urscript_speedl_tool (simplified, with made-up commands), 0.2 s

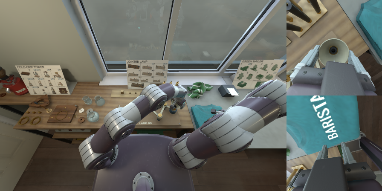R 516 671 237, 0 100 0, -15 0 -99, 44. L 275 678 404, 22 96 19, 64 1 -77, 89. Base. Head 0 54. Camera 823, 0 81 58, 100 0 0

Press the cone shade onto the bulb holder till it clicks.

right: speedl(in_tool([0.000, 0.000, 0.000, 0.00, 0.00, 0.00]), a=5)
right: rq_move(135)
left: speedl(in_tool([-0.007, 0.000, 0.022, 0.00, 0.00, 0.00]), a=5)
left: rq_move(40)
set_base([0.000, 0.000, 0.00])
set_head([0.00, 0.00])
